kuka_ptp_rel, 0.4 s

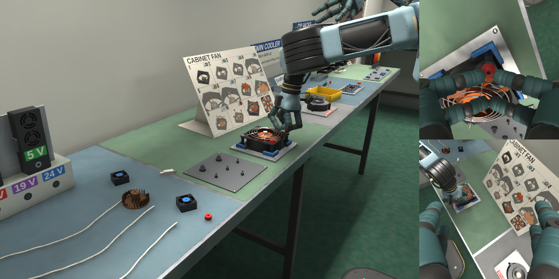R joints 48 75 -23 135 97 -62 89, 433 -147 387, 50 63 -60, 82 -56 9, 112, tips 19 -66 131, 19 66 131, -19 66 131, -19 -66 131. L joints 75 35 -99 102 -113 81 -139, 445 129 53, 7 12 -99, -86 51 0, 7, tips 19 12 109, 19 -12 108, -19 -7 108, -19 7 108. Torso joints 782. Base. Camera 25 1089 462, 55 -74 -39, -80 -60 0

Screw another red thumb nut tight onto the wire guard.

R: PTP_REL {A1 0.02, A2 -0.08, A3 -0.06, A4 -0.08, A5 -0.05, A6 -0.03, A7 -0.03}
L: PTP_REL {A1 -3.33, A2 -0.89, A3 4.20, A4 -2.14, A5 2.57, A6 5.09, A7 34.79}
L: GRIP(13.6)
L: SET_thumb({thumb_x 0.0, thumb_y 0.9, thumb_z -0.1})
L: SET_index({index_x 0.0, index_y 0.2, index_z -0.1})
L: SET_middle({middle_x 0.0, middle_y -4.7, middle_z 0.0})
L: SET_ring({ring_x 0.0, ring_y 4.7, ring_z 0.0})
